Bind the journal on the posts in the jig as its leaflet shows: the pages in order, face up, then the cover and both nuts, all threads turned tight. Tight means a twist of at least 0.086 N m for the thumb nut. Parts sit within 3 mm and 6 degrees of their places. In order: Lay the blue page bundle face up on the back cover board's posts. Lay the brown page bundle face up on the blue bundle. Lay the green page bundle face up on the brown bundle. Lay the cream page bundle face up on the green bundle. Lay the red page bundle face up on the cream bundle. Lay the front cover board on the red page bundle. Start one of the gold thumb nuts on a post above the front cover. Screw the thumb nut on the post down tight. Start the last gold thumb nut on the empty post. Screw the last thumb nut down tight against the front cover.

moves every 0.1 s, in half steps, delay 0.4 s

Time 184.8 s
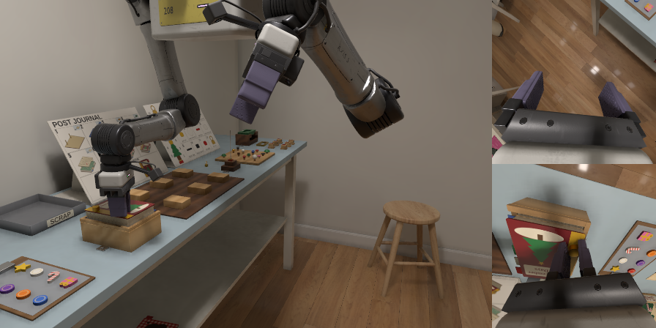C516 R422591462500600500499500400017e448540539 L499520385459583462485534593094e567527450

hold
hold
R499500497500504500500
R499500497500508500500
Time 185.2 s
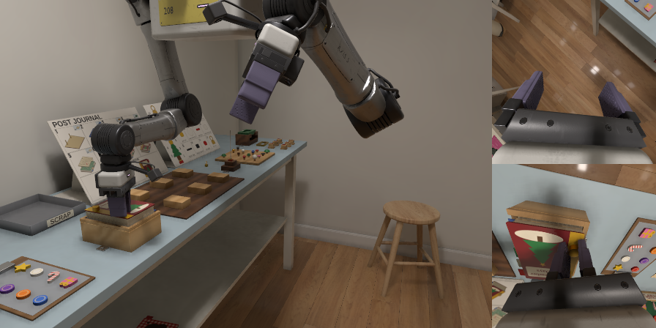C516 R423591462500600500493500400017e450539539 L499520385459583462485534593094e567527450

R499500497500510500500e494500503
R501500498500508500500e487502506
Re491502504
R501500498498502499500
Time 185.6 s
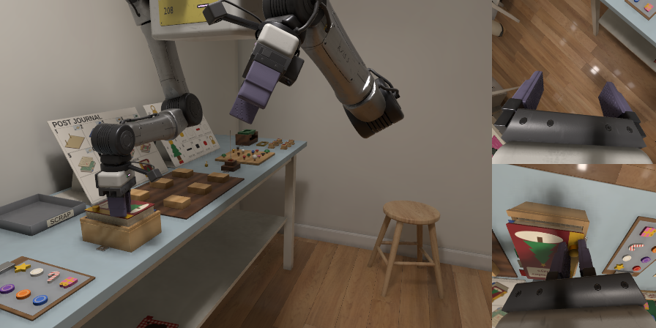C516 R423591462500600500490500400017e450539538 L499520385459583462485534593094e567527450

hold
R499500497500502500500
hold
hold
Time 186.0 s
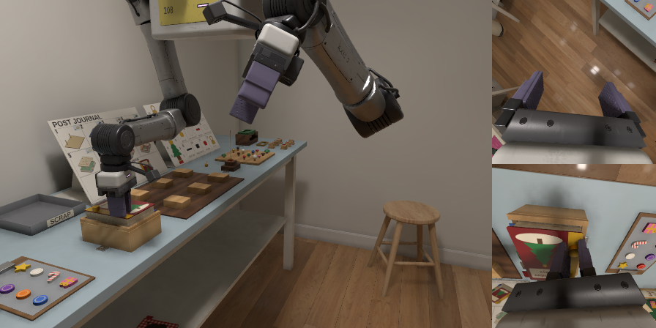C516 R423591462500600500486500401017e449539539 L499520385459583462485534593094e567527450

R501500498500504500500
R501500498500508500500
R501500498500510500500
R498500499500510500500
hold
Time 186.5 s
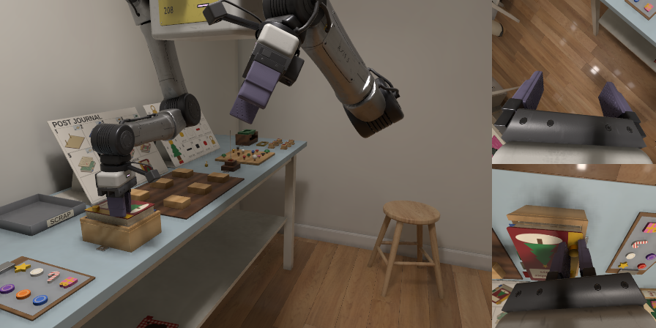C516 R423591462500600500485500401017e449539539 L499520385459583462485534593094e567527450

hold
hold
R498500499499508502500e499500502
R498500499499516502500e498502503
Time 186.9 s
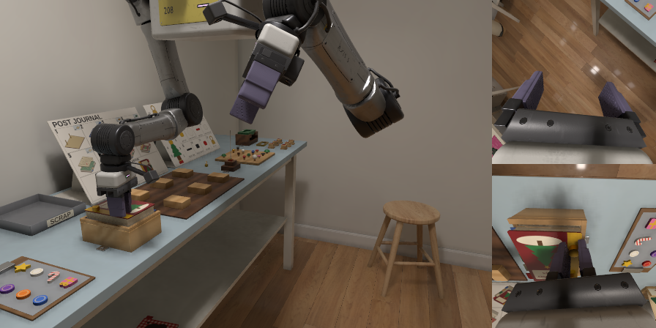C516 R423591462500600501479501402017e450539538 L499520385459583462485534593094e567527450

R500500500498520499500e496502502
R501500498498520499500e496500502
R500500500500518500500e495500501
R500500500500516500500e493502500
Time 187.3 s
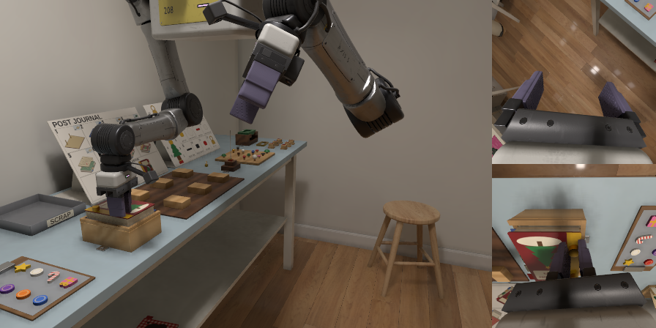C516 R423591462499600500475500403017e450539538 L499520385459583462485534593094e567526450

R498500499500512500500e492504502
Re489504503
R500500500500504500500
hold
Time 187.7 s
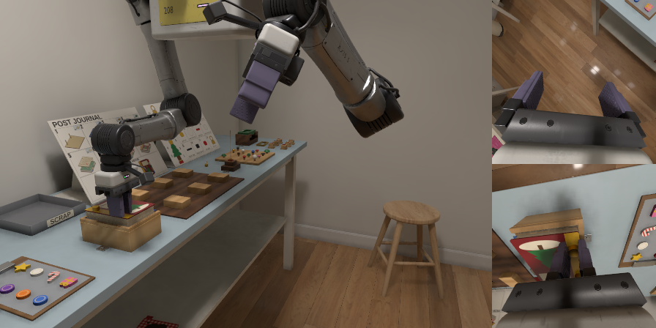C516 R423591462500600500461500408017e449539539 L499520385459583462485534593094e567527450

hold
R501500498500500500512
hold
hold
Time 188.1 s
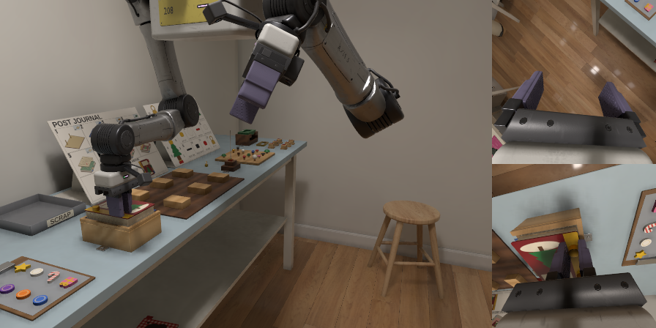C516 R423591462500600500459500409017e447540540 L499520385459583462485534593094e567527450

hold
hold
hold
hold
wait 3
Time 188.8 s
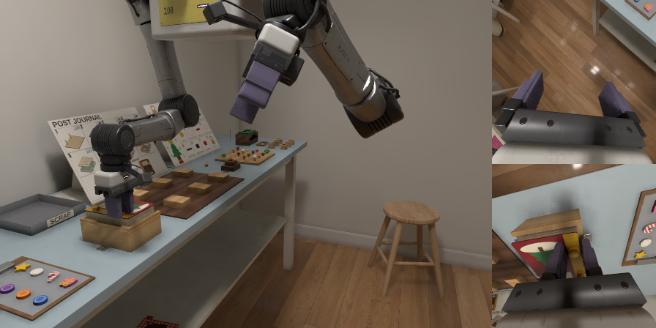C516 R423591461500600500459500409029e447540539 L499520385459583462485534593094e567527450

R499476502500498500500
R501452503500494500540
R506444506500484500540
R509444508500472500540e481504512
R511452509500464500540
R508460510502462501540
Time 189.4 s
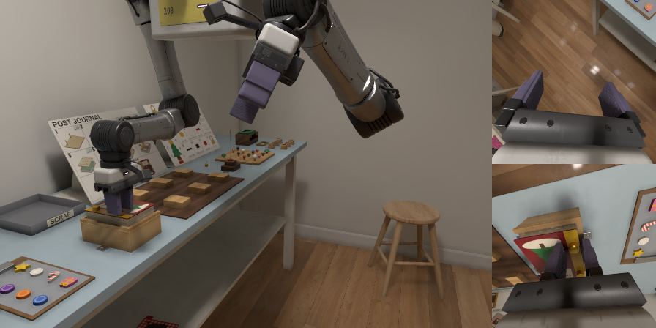C516 R423587462500600500460500408029e448540539 L499520385459583462485534593094e567527450

R511464509502464501540
R511468509500464500537
R510472511501464498500
R512474512501466498500
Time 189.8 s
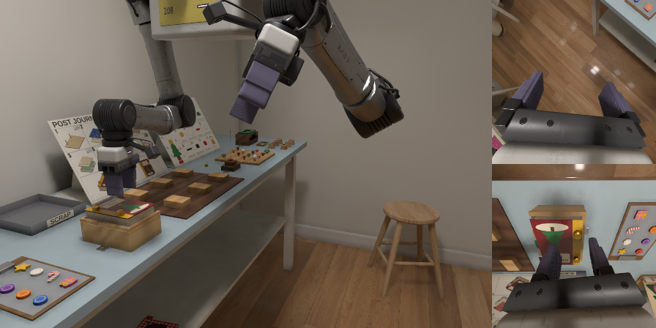C516 R425575464499600500484500401057e443541543 L499520385459583462485534593094e567527450

R511476509500468500500
R509482508500474500500
R508486507500482500500
R507490504500488500500
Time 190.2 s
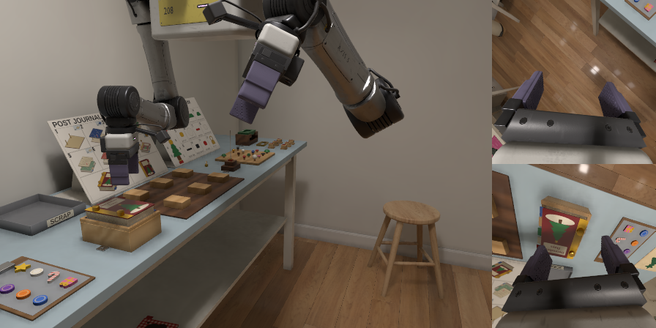C516 R427568466500600500511500401093e439541545 L499520385459583462485534593094e567527450

hold
hold
hold
hold
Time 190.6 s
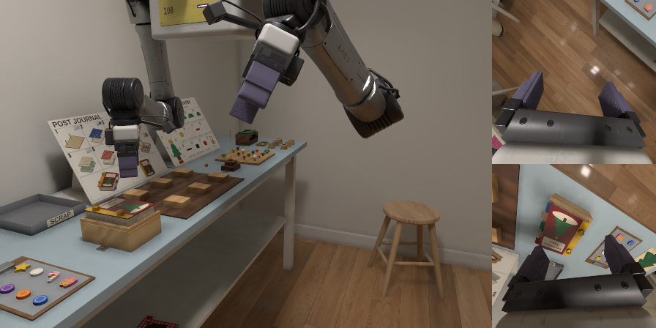C516 R429565467500600500526500404094e436541546 L499520385459583462485534593094e567527450

hold
hold
hold
hold
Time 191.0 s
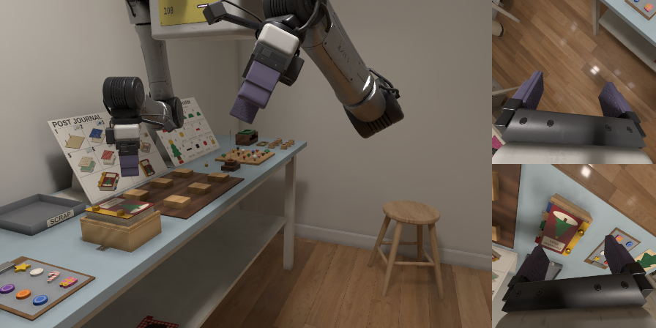C516 R429565467500600500527500404094e436542546 L499520385459583462485534593094e567527450

hold
hold
hold
hold
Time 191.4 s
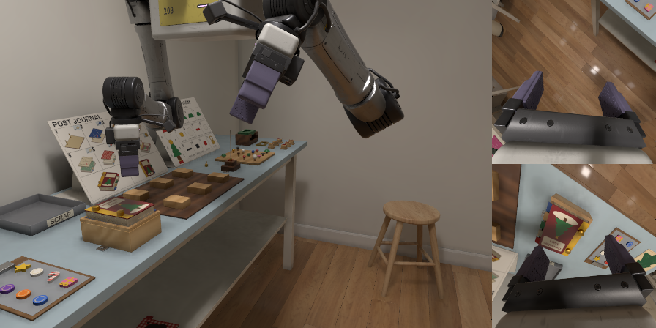C516 R429565467500600500527500404094e436542546 L499520385459583462485534593094e567527450

done
